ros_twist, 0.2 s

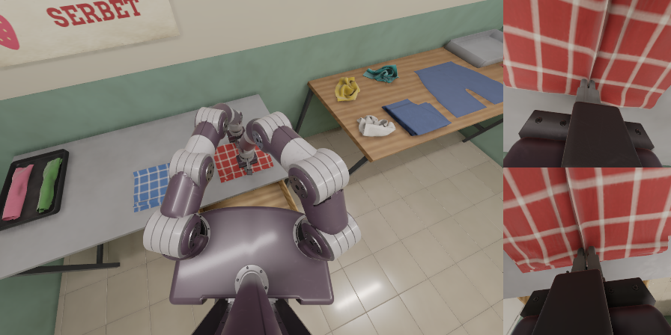R 422 24 817, 1 0 -100, 34 -94 0, 8. L 576 80 814, 1 0 -100, -34 94 -1, 2. Base. Head 0 62. Camera 6 0 1615, 47 0 -88, 0 -100 0

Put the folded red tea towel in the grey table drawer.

right_twist: {linear: {x: 0.001, y: 0.000, z: 0.020}, angular: {x: 0.00, y: 0.00, z: 0.00}}
right_gripper: {position: 0.005}
left_twist: {linear: {x: 0.001, y: 0.000, z: 0.025}, angular: {x: 0.00, y: 0.00, z: 0.00}}
left_gripper: {position: 0.000}
cmd_vel: {linear: {x: 0.000, y: 0.000}, angular: {z: 0.00}}
head: {pan: 0.00, tilt: 0.00}
